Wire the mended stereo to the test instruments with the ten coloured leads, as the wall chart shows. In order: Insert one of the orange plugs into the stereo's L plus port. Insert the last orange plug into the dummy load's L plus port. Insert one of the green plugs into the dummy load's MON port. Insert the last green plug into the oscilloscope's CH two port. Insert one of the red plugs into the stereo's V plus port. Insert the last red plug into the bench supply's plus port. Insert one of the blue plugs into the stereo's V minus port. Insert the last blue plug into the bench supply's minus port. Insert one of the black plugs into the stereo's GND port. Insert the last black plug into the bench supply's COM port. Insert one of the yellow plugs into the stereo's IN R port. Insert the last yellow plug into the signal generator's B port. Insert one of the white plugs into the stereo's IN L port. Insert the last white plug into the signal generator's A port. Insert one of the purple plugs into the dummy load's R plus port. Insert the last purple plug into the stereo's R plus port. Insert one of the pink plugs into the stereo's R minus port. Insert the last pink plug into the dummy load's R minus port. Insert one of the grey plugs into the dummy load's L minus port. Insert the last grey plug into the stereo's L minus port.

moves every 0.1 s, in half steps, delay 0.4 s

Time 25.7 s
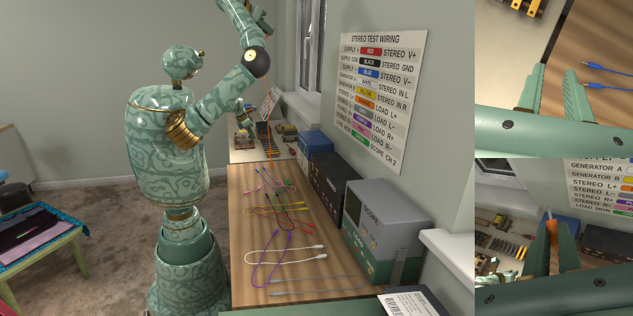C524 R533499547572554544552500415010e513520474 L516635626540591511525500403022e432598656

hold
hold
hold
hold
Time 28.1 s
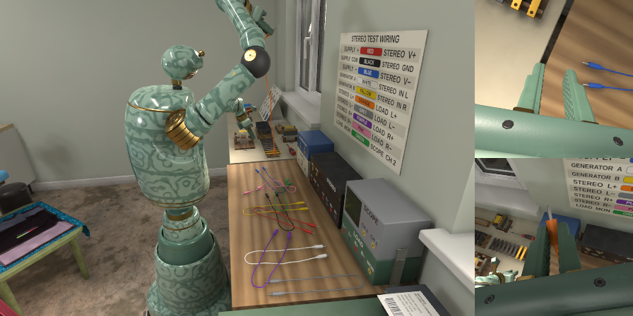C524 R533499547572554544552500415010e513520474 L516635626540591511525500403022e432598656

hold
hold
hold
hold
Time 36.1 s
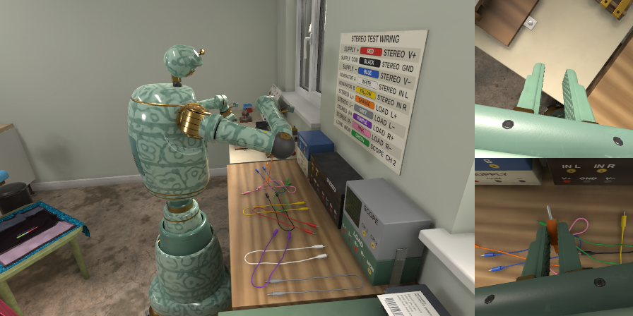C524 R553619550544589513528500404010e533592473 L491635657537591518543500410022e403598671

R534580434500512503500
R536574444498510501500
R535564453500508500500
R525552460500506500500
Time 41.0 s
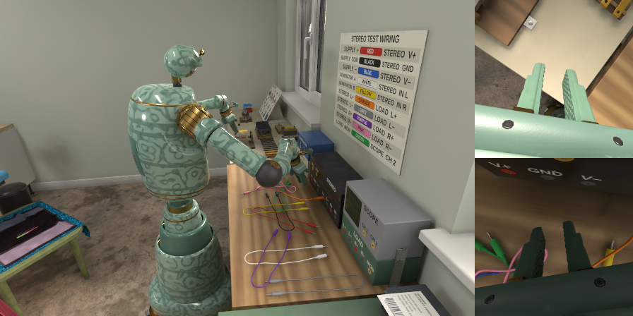C524 R566661537537591518544500410022e520608459 L491635657537591518543500410022e403598671

R459500604503464500500
R459498604501464502500
R459498604500464500500
R460498602502462499500
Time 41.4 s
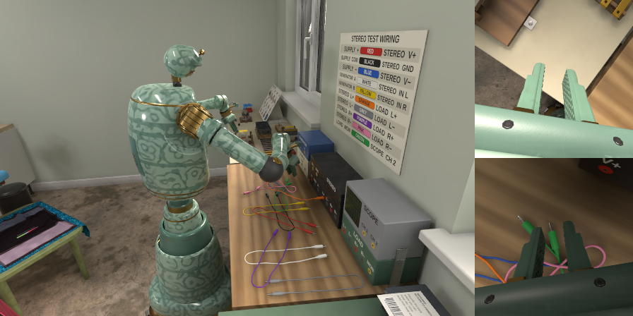C524 R558661559530591527567499426022e524611474 L491635657537591518543500410022e403598671

R461498600502462499500
R461498600500464500500
R459496601500464500500
R462502594503464500500
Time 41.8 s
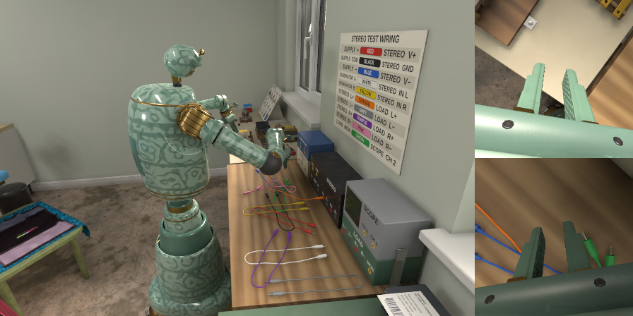C524 R549661582522592534585500447022e524613492 L491635657537591518543500410022e403598671

R468514579502466499500
R478524555502472499500
R488530528502480499500
R496526508500488500500
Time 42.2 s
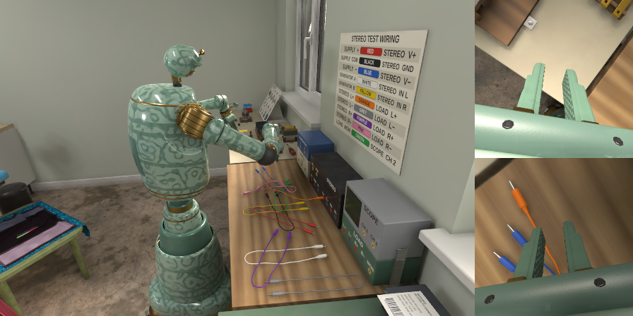C524 R539661607510592539597500476022e521611516 L491635657537591518544500410022e403598671

R500512500500494500500
hold
hold
R499500498
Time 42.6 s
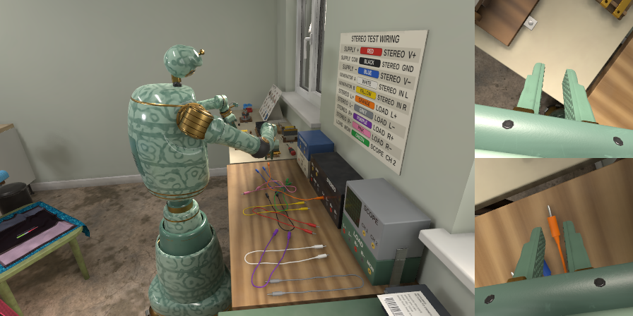C524 R535666617503591540600500494022e517610524 L491635657537591518543500410022e403598671

hold
hold
R499498498
hold
hold
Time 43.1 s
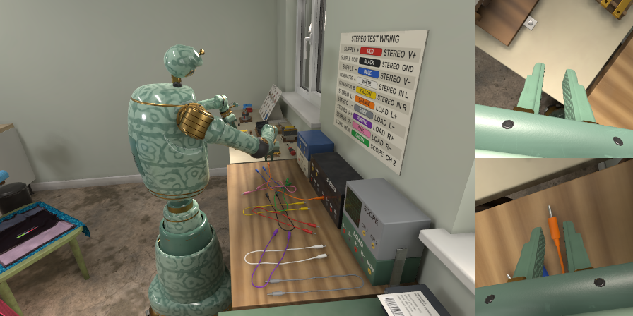C524 R535668617502591540600500497022e516611525 L491635657537591518543500410022e403598671

hold
R497514502
R496530505500498500500
R497534502
R498528501
R500516500
hold
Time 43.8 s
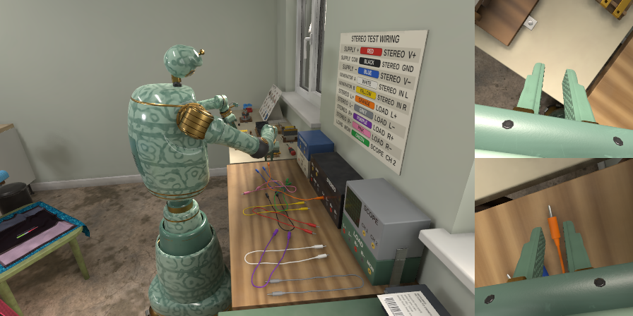C524 R535669617501591541600500497022e515611525 L491635657537591518543500410022e403598671

hold
R499500498500500500477
hold
hold
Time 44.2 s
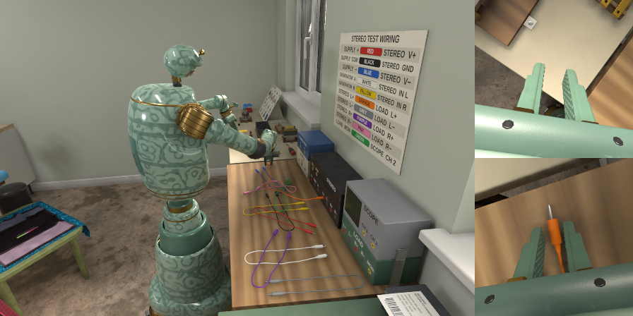C524 R535675618501591540600500498022e513612527 L491635657537591518543500410022e403598671

R500498500
hold
hold
hold
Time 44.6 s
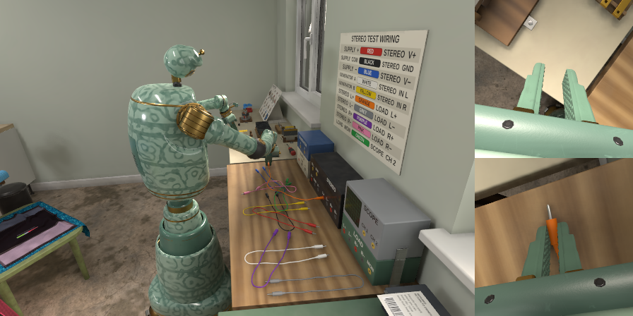C524 R535675618501591540600500498010e513612527 L491635657537591518543500410022e403598671

hold
R499478498
R498458494
R501446484500502500500
R504446475501504502500
R511458450501512502500e534496441
R516476422500520500500e535504418
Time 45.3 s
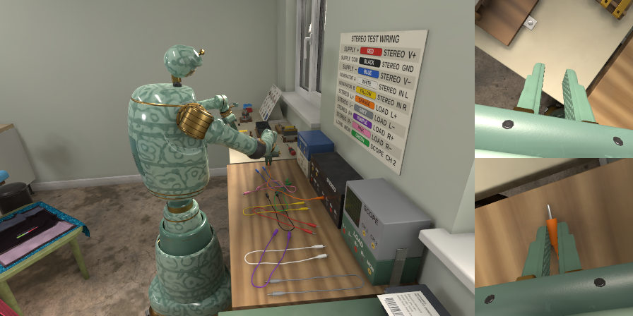C524 R535673618501591540600500497010e514612526 L491635657537591518543500410022e403598671

R519490403498526501500
R522498393498528501500
R525500391498528501500
R524502389498528501500
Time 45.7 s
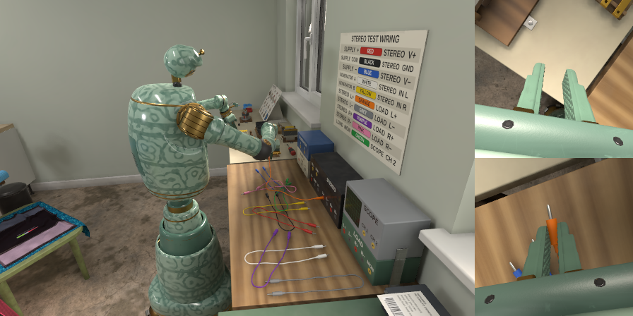C524 R536663612503591541600500493010e520611517 L491635657537591518543500410022e403598671

R524502389498528501500
R524502389500530500500
R524502389500530500500
R524500389498528501500
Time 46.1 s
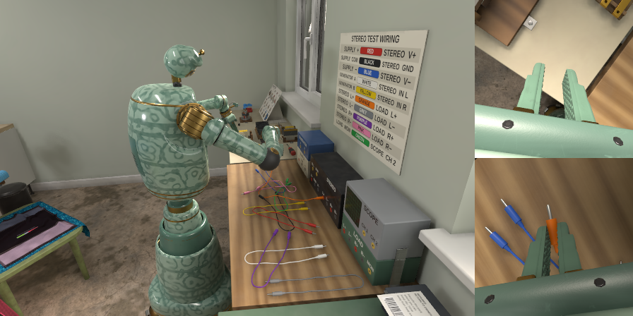C524 R541661590511591539596500473010e524613496 L491635657537591518543500410022e403598671

R525500391498528501500
R525500391500530500500
R524500389500530500500
R522500390498528501500
